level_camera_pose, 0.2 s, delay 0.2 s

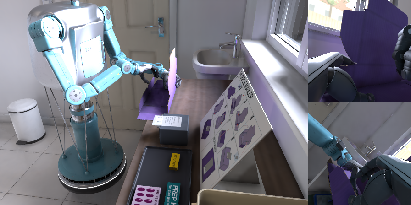R -35 512 1284, 36 89 29, 70 -46 55, 44, tips 12 20 124, 21 79 126, 4 79 126. L 77 561 1275, -5 46 -89, -87 42 27, 52, tips 18 -16 124, 21 -84 125, 4 -81 125. Base. Camera 586, -2 46 89, 100 4 0
R491628571536589529570454555044t500500500i500500500m500500500 L519640569495546411413542527052t500500500i500500500m500500500 B500500500

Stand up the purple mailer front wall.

R482631573538587532567451556049t503494501 L519641569494547412413542528053t497503501i500504500
